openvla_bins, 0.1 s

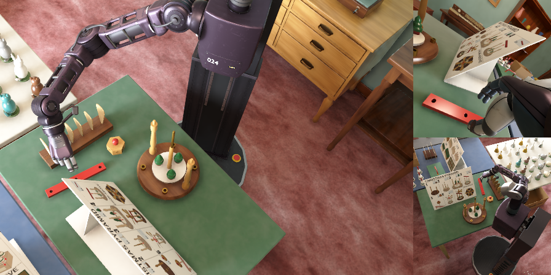R -437 76 1268, -2 56 83, 38 77 -51, 40, tips 13 13 105, 20 66 106, 5 66 106, -9 34 56, -18 33 50. Base. Camera 1284, 14 -49 -86

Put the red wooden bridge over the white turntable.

127 137 133 132 118 123 128 128 128 128 128 128 128 128 128 128 128 128 128 128 128 128 128 128 128
